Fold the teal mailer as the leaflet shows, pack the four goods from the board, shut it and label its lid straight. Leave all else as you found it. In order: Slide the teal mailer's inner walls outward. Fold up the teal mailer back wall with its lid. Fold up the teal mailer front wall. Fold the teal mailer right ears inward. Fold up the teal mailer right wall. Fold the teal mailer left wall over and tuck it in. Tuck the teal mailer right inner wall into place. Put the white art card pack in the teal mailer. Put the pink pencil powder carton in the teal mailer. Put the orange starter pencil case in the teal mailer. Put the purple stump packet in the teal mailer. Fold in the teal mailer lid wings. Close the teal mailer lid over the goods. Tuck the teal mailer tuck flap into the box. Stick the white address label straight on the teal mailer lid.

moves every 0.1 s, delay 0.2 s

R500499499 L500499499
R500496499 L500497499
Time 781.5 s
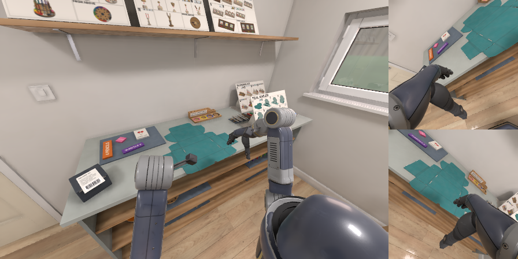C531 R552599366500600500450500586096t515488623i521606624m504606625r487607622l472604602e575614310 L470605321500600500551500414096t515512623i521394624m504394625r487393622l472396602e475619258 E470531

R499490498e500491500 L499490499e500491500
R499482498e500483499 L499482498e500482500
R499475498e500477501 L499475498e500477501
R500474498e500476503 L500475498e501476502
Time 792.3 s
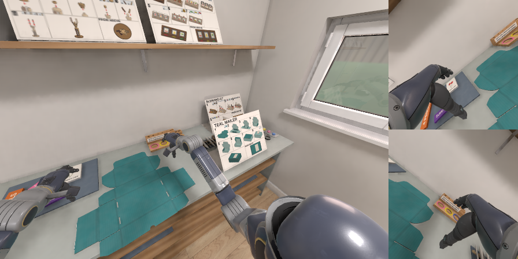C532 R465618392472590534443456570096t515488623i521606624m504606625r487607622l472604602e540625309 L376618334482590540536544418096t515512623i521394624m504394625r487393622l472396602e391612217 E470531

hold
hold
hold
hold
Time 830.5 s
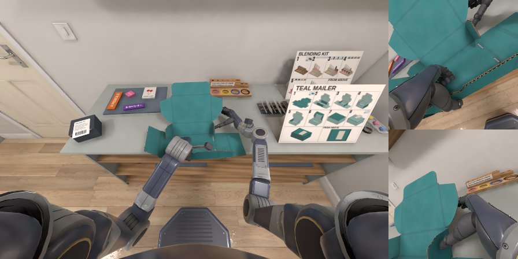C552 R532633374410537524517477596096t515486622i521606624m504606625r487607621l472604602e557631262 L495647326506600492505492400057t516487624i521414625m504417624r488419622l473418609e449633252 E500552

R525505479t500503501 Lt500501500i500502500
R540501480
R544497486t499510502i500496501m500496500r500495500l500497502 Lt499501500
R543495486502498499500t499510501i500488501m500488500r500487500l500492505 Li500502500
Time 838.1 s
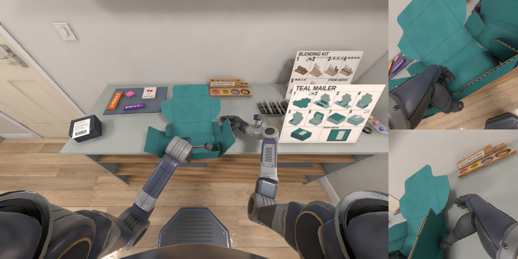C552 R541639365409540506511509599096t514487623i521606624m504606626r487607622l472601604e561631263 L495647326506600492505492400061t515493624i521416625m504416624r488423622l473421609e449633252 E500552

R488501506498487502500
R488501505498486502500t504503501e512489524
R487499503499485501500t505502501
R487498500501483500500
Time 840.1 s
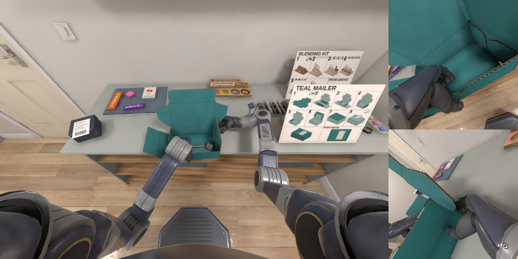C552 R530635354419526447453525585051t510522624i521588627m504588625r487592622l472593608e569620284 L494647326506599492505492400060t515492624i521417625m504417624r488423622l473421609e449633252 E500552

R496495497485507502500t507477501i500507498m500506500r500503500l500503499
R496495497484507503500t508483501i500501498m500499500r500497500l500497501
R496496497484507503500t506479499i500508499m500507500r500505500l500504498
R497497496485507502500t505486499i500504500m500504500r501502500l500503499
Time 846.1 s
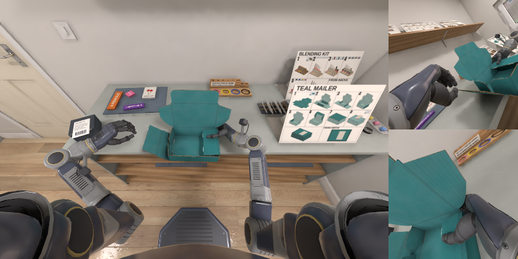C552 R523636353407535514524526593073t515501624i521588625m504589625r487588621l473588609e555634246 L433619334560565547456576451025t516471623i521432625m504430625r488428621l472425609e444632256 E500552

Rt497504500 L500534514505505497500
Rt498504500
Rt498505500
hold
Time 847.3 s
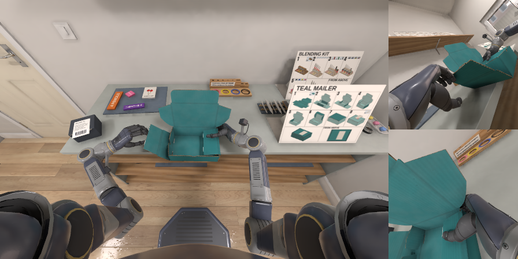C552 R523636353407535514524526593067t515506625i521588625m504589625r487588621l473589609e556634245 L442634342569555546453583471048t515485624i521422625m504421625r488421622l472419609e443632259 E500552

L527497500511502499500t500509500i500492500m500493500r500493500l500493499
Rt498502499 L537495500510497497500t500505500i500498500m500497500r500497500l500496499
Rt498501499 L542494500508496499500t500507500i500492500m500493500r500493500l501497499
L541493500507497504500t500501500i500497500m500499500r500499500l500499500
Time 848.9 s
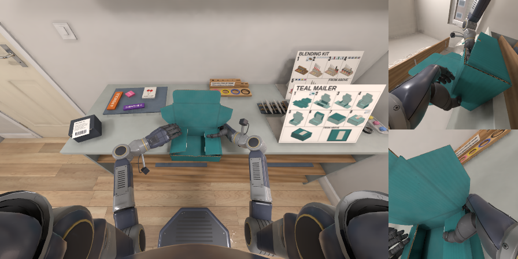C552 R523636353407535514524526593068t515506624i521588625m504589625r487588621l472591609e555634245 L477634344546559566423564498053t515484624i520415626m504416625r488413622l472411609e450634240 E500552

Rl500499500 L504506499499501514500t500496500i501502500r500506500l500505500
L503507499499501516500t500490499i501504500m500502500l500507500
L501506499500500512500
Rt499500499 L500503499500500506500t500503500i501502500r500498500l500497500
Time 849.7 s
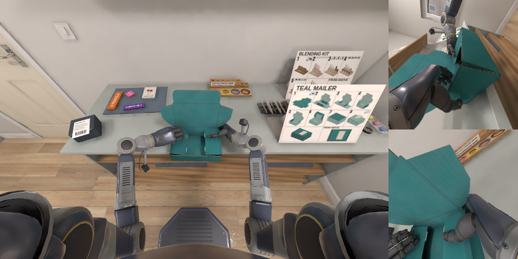C552 R523636353407535514524526593069t515505624i521588625m504589625r487588621l473590609e555634245 L478637344528571565408538498055t515488624i520417625m504418625r488418622l472416609e449634242 E500552

L501506500500500511500t500491500i500504500m500502500
L500509499500499516500r500503500
L497512499501498518500i500505500m500502500r500502500l500502500
L494511499501498514500t500496499i501506499m500503500r500503500l500503500
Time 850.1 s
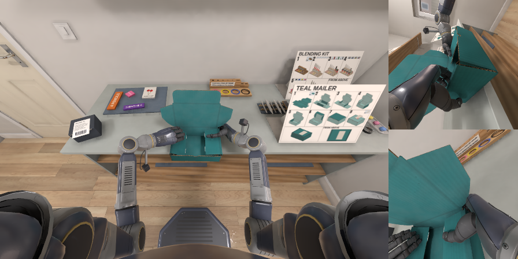C552 R523636353407535514524526593068t515505624i521588625m504589625r487588621l473590609e555634245 L478639344520574565404528498049t515482624i520418626m504419625r488422622l472420609e449634243 E500552

L493508499500498507500t500496499m500503500r500503500l500504500
L494506500500500504500t500496499i501506500m500504500r500503500
L495504502501503506500t500496500i500505500m500503500r500503500l500503500
L495503503503504507500t500495500i500506500m500503500
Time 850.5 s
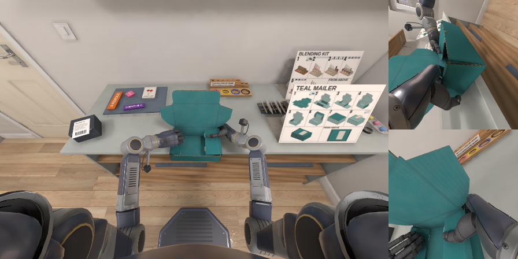C552 R523636353407535514524526593068t515505624i521588625m504589625r487588621l473590609e555634245 L475643344506575565401512495040t515477624i521422625m504422625r488425622l472424609e449634242 E500552

L496503502503505507500t500494499i500507499m500504499r500503500l500503500
L497502501502504506500t500493498i500507499m500504499r500503500l500503500
Lt501493498i500507499m500504499r500503500l500503500
R500499503 L499500504t501494499i500507500m500503500r500503500l500503500
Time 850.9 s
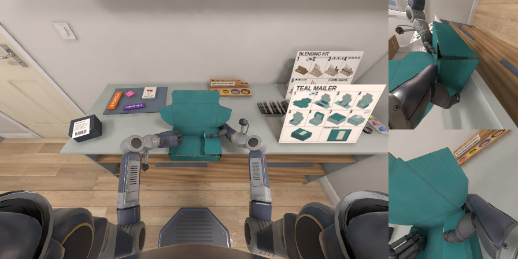C552 R523636353407535514524526594068t515505624i521588625m504589625r487588621l473590609e555634246 L473645345503573568400502502029t515471623i521427625m504427624r488429622l472427609e449634243 E500552

R500499510 L499500509500499500500t501494499i500506499m500503500
R500500518500499500500 L499500516t500494499i500507499m500504500r500503500l500503500
R499500524500498500500 L500500522500499500500t500493499i500507499m500504500r500503500l500503500
R499500524 L500500522500498500500t500492498i500508499m500504500r500503500
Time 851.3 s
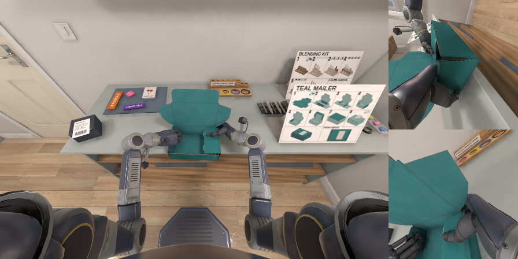C552 R523636356407535514524526594069t515504624i521588625m504589625r487588621l473590609e556633248 L473645348502573568400500502017t516464621i521432624m504431624r488432622l472430609e449634246 E500552

R500500520t498503500 L500500517t501490497i500509498m500504500r500503500l501503500
R500499511 L499500510500499498500t501488496i500511498m500505499r500503500l501503500
R500499504 L498500504500500493500t501487495i499511497m500505499
Rt498503500 L498500500501500490500t502486494i499511497r500504499l500502500
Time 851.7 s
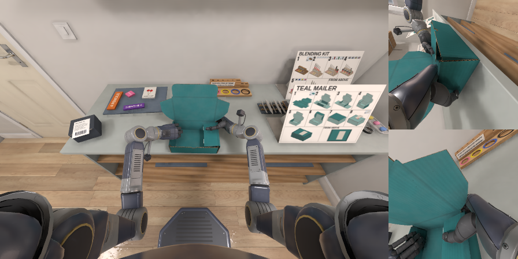C552 R523636366407535512522526594069t515504624i521588625m504589625r487588621l473590609e558632257 L473645356501574568400501500014t516463622i521433625m504434625r488436622l472434609e449633254 E500552

L498500499501500490500t502485494i499510497m500505499l500502500
L499500499t502484494r500505498
Rt498503500 L500501499501500503500t503482493i500509497m500505498
L501502499502500509500t504480492i500509497m500505498l500503499
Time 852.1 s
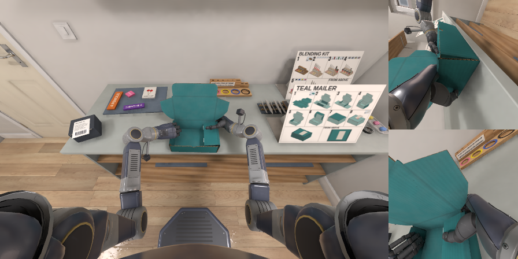C552 R522636366407535513523526594069t515505624i521588625m504589625r487588621l473590609e558632259 L473645357510573568401513500009t515461622i520438624m504436625r487436622l473435610e449633254 E500552

L502503499502500510500t504480491i500510497m500506498
R500500499500499500500t498503500 L502504499501501507500t503480491i500511497m500506498
L502504499501501503500t503479491i500512497m500506498r501504499
Lt503478490m500506498r501504499
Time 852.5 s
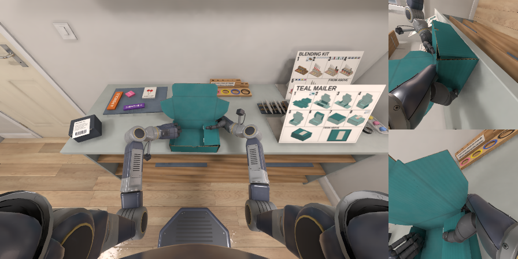C552 R523636366407535512523526594068t515505624i521588625m504589625r487588621l473590609e558632259 L472645357501573569400502499006t516459621i521439624m504438624r487438621l472438609e449633254 E500552

Lt504476489i499512496m501507498
Lt504475488i499513495
Rt497502500 L502505499502500500500t504477488
L502506498505500500500t503482492i500510497m500506498r500503499
L502508498507500501500t502485494i500507498m500504499
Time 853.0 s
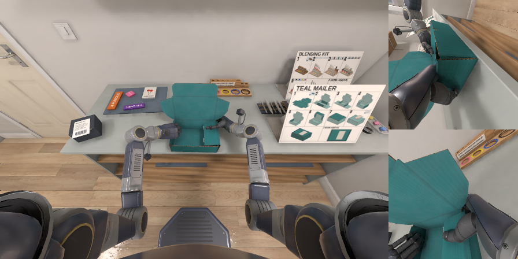C552 R523636366407535512522526594068t515506624i521588625m504589625r487588621l473590609e559632259 L472645357500572569400501500004t516458622i521440624m504439624r488438621l473438609e449633254 E500552

L501510498507500501500t502488496i499506499r500502499
L501510498507501501500t501490497i499506498m500503499r500501500
Rt498501500 Lt501491497
Lt500492497i500505498
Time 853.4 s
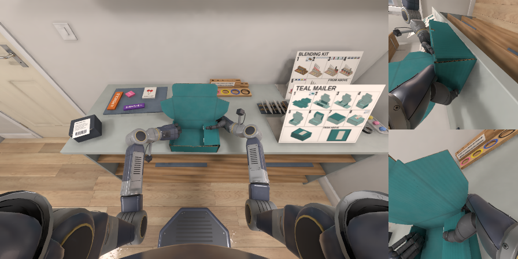C552 R522636366407535512522526594067t515506624i521588625m504589625r487588621l473590609e558632260 L472645358499568573400500498005t516460623i521440625m504439625r488439621l473438609e449633251 E500552

Lt500492497i500504498m500502499l500499500
Rt498500500i500501500r500501500l500501500 Lt500493498i500504499
R502500499501504499500t498498500i500503500m500503500r500503500l500503499 L501510499503502500500t502483493i499509497m500505498r500503499
R505500497501510497500t498499500i500501500m500501500r500501500l500500501 L502508500500503500500t504471484i499516493m500508496r500504499l500501500
R507500494501513496500t498494500i500505501m500505500r500505500l500504499 L502506501499503500500t504468482i499517492m500509496r500504499
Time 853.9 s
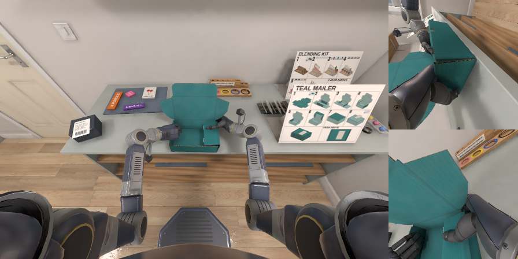C552 R523636366408535514524526594070t515505625i521589625m504589625r487590621l473592608e558632259 L473645357499569572400500499005t516461623i521441625m504440625r488439621l473437609e449633252 E500552

R507499493502514496500t497497500i500501501m500501500r500501500l500501500 L503504502498503500500t505468482i499517492r501504499
R507500494502514496500t497491499i500506500m500506500r500506500l500505498 L502503502498502500500
R507500493501514496500t497494499i500502500m500503500r500503500l500503499 Li500518493l500501500
R506500492501514496500t496490499i500507500m500507500r500507500l500506497 L501503500
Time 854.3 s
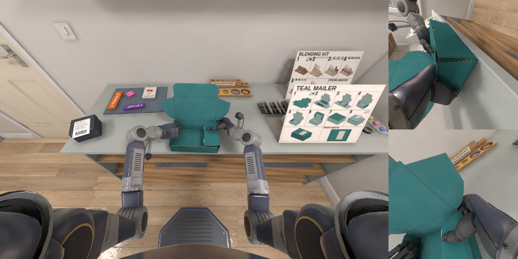C552 R526636365414540531542522588077t516501625i521592626m504592625r487593621l473594607e556633251 L473645358501572569400500502003t515459622i519442624m504440624r488440621l473438609e449633255 E500552

R506500493502514496500i500503500m500502500r500502500l500502499 Lm501509496
R503500493499513495500t497497499i500500499
R500500493495513493500i500500499l499502499
R499501494493512492500t499505501i500497500m500497500r500497500l500499501
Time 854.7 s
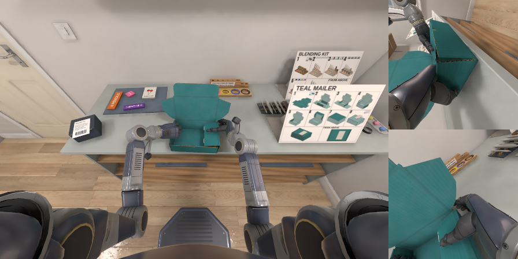C552 R529636362427546551563518575092t515491624i521598626m504598625r487598621l473599605e555634242 L473645358501572569400500502003t515460622i521442624m504441624r488440621l473439609e449633255 E500552

R499500495492512492500t500507501i500497500m500496500l500498501
R499501495493511491500i500494500m500495500r500495500
R499502496494510491500t499506500m500496500r500496500l500495502
R498502497494509491500t499505500i500495500m500495500r500495500l500495502
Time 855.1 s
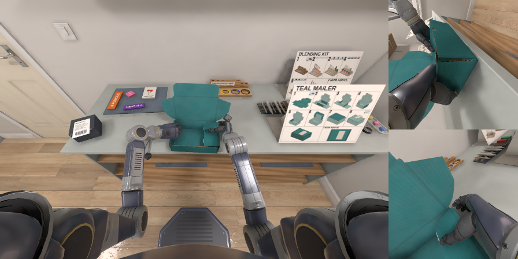C552 R529637360441558556576518562085t516495624i521595625m504594625r487595621l473597606e555634243 L473645358501572569400500502003t515460622i521442624m504441624r488440621l473439609e449633255 E500552

R497503497493508491500t498506500i500496500m500495500r500495500l500495502
R497503497493508491500t498512500i500495500m500495500r500495500l499496501
R498504497493508491500t498507500i500495500m500495500r500495500l499497500
R498504497492509492500t498513500i500495500m500495500r500495500l500496500
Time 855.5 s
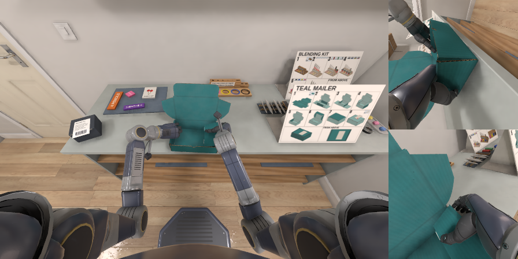C552 R529638359459571557587512548073t517500624i521588625m504588625r487588621l473589609e555633251 L473645358501572569400500502003t515460622i521442625m504441624r488440621l473439609e449633255 E500552

R499505497491510492500t498513500i500494500m500494500r500494500l500495500
R499506497490511492500t499513500i500488500m500488500r500488500l500489500
R499507497489512492500t499505500i500498500m500499499r500495500l500496500
R500506498490512494500t499504500i500501500
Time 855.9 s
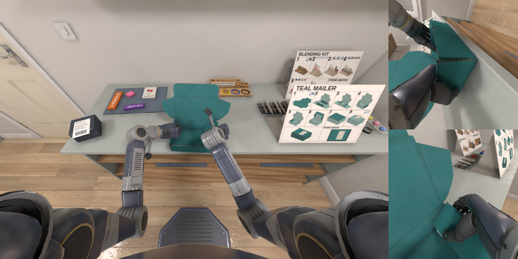C552 R529639357473580553593507536058t516508624i521581625m504581626r487582621l473583609e553632258 L474645358501572569400500502003t515459622i521442625m504441624r488440621l473439609e449633255 E500552

R501504498494512496500t499509500i500497500m500499500r500499500l499500500
R502504498496512497500m500496500r500495500l500495500
R503504499496512498500
R503503500496512498500t500508499i500496499m500496500r500495500l500495500
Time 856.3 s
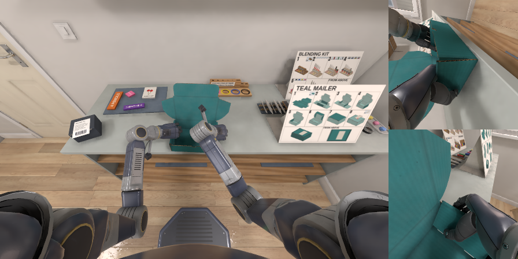C552 R529642356489588547598503517049t515513624i521577625m504578625r487576622l472579609e549629268 L474645358501572569400500502003t515459622i521442625m504441624r488440621l473439609e449633255 E500552

R503503500497512498500i500496499r500496500l500496500
R502503499498509498500t501507499m500497500
R502501500t501507499i500498500m500497500r500497500l500497500
Ri500498500l500497500 Lt506469483i499518492m500509497r500505498
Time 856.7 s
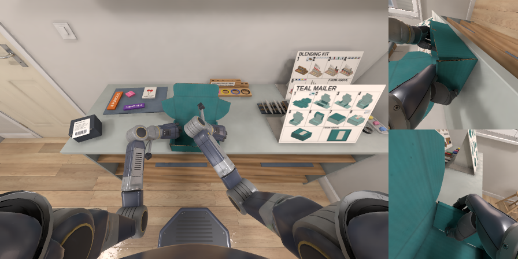C552 R531643355500590544600500499040t514518624i521571625m504573625r487570622l473572609e545627273 L474645358501572569400500502003t515459622i521441625m504441624r488440621l473439609e449633255 E500552

Rt501507500m500498500r500498500
Ri500498500m500498500r500498500l500498500
Rt501507499i500498500r500498500l500498500
R502500500500500504500t501507499i500497500m500498500r500498500l500497500
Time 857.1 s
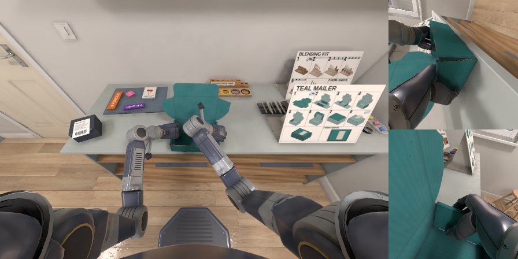C552 R531643355501590543600500497035t515520624i521569625m504570625r487567621l473569609e544626275 L474645358501572569400500502003t515460622i519441624m504441625r488440621l473439609e449633255 E500552

R503499500500500510500t501507499m500498500r500498500
R504499500500500513500t501508499i500497500m500498500r500498500
R504499500500500514500t501509499i500497500m500497500r500498500l500498500
R503499499501500507500t501510498i500497499m500497499r500498500
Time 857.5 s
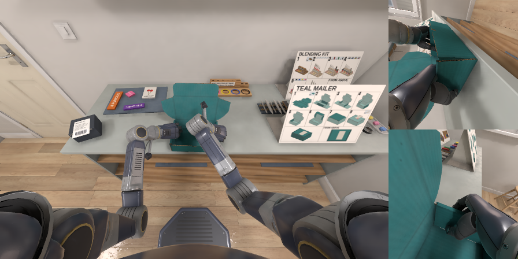C552 R531643355493590543600509497030t515522624i521566625m504568625r487565621l473566609e545626274 L474645358501572569400500502003t515460622i519441624m503441625r488440621l473439609e449633255 E500552

R501500499501499496500t501512497i500496499m500497499l500498500
R498501500501499488500t501512497i500496499m500497499l500498500
R498501500501500486500t501511498r500498499
R498501500501500490500t501510498i500495499m500497500l500498500
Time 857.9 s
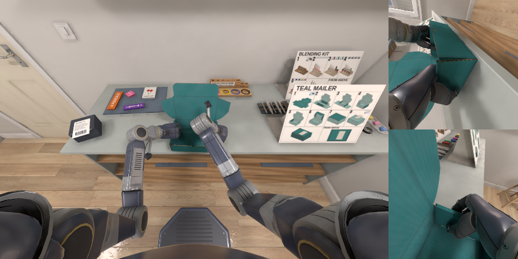C552 R531643355490589544599512498021t516528623i521562624m504565624r487563622l473564609e546627272 L474645358501572569400500502003t515460622i519441624m503441625r488440621l473439609e449633255 E500552

Rt500510498i500494499
Rt500512497i500492498m500497500l500498500
Rt500514496i499490497m500496499
Rt501515496i499489497m500495499l500498500
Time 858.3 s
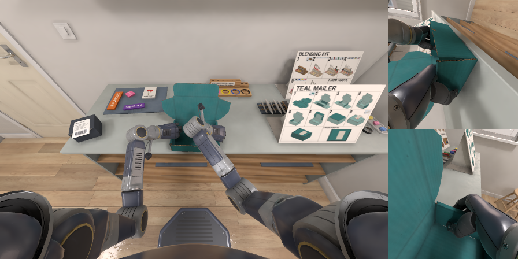C552 R531643355501589545600500498017t516531623i521562625m504562625r487562621l473562609e544626274 L474645358501572569400500502003t515460622i519441624m503441625r488440621l473439609e449633255 E500552

R500501499497500500500t501517495r501498500
R500503497494500500500t501518494i500488496m500494498
R500505496491500500500t501519494i500487496l500498499
R500506495490500500500r500498499
R500507495489501500500t499509497i499494498m500497499r500499500l500499500
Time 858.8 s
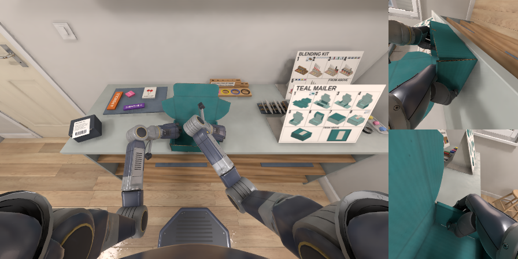C552 R531644355501591542600500498016t516531623i521561625m504562625r488562621l473561610e544626275 L474645358501572569400500502003t515460622i519441624m503441625r488440621l473439609e449633255 E500552

R500509494489500500500t499500500i499500500m501500500r499500500l500500501
R500510494489500500500t498499500i499501500m500502500r500502500l500502500
R500508495489500500500t497499500i500501500m500501500r500501500l500501500
R500505497492500500500t498515496i500494498m500496499r500499500l500498499e493497504
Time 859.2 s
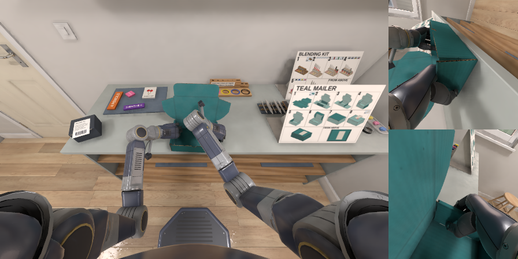C552 R531645353501596529600500498017t519529623i521562625m504562625r488562621l473561610e543624278 L474645358501572569400500502003t515460622i519441624m503441625r488440621l473439609e449633255 E500552

R500503498t501530489i500485495m500492497r500497499l500498500e495499500
Rt503541482i499480493m500489496r500495499l500498499
Rt502538482i499480492l500497499
Rt502529486i499480492m501489496r501494498
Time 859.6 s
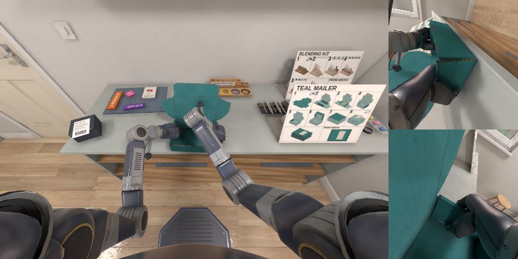C552 R531647352500598518600500498018t518529624i521562625m504562625r487562621l473561609e540622280 L474645358501572569400500502003t515460622i519441624m503441625r488440621l473439609e449633255 E500552

Ri499478491m501487495r501496499
Rt502526487
Ri498478490m500487494r500497499
R499501500500500503500
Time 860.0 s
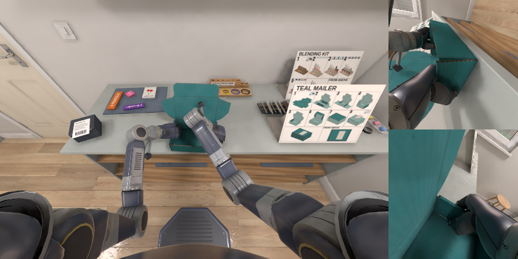C552 R531647352501598518600500498003t518541621i522559624m505559624r488559621l473559608e540622280 L473645358501572569400500502003t515460622i519442624m503441625r488440621l473439609e449633255 E500552

R500500500500500508500
R501500499500500511500
R501500499501500511500
R500500499500500505500t503528485i498480491m501488495r500497499
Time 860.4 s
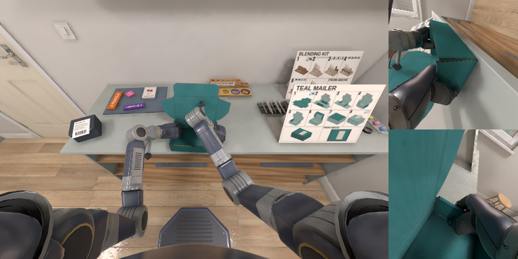C552 R531647352494598518600507497003t518540622i522558625m504558624r488558621l473558608e541623279 L473645358501572569400500502003t515460622i519442624m503441625r488440621l473439609e449633255 E500552

R498500500500500497500
R496501500500500492500
R496501500500500491500
R497501500500500493500
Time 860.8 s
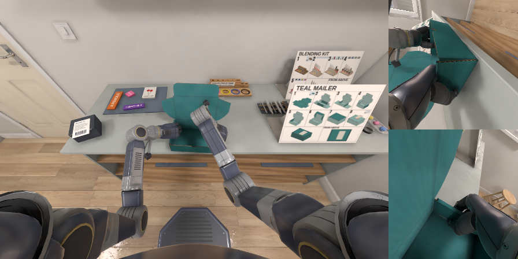C552 R531647352490598518599510497004t518539622i521557624m505558624r488558621l473558608e542623279 L473645358501572569400500502003t515460622i519442624m503441625r488440621l473439609e449633255 E500552

hold
R498501500
R498501500500500500500
hold
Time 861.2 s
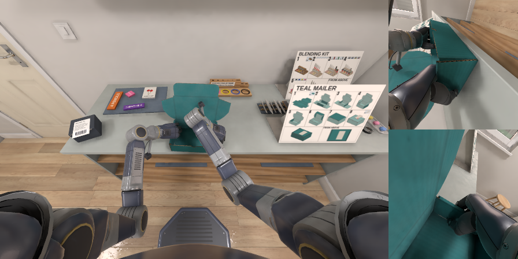C552 R531647352500598518600500497003t518540622i521558625m505558625r488558621l473558608e541623280 L473645358501572569400500502003t515460622i519442624m503441625r488440621l473439609e449633255 E500552

hold
R498500500502500500500t503520491i499485494m499493496
R498498501506500500500t502513495i499489496m499495497r500498500l500501501 Li501519492m501509496r500504499l499501500
R499497503509500501500t502509497i499491497m499496498r500499500
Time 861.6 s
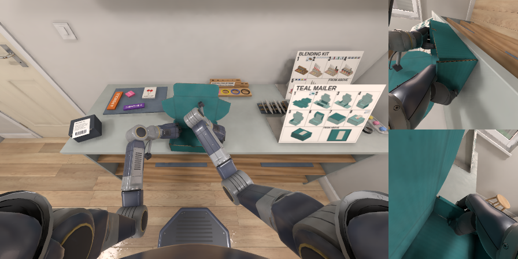C552 R531647352501598518600500497003t518540622i521558625m505558625r488558621l473558608e540622280 L473645358501572569400500502003t515460622i519442624m503441625r488440621l473439609e449633255 E500552

R499496504509500501500t502506499i499493498m500496499
R499495503509500500500t502504499i500494498m500495498l500499500 Li500518492l501501500
R499494503510500500500t502503499
R499495504510500500500t501503499m500496499r500499500
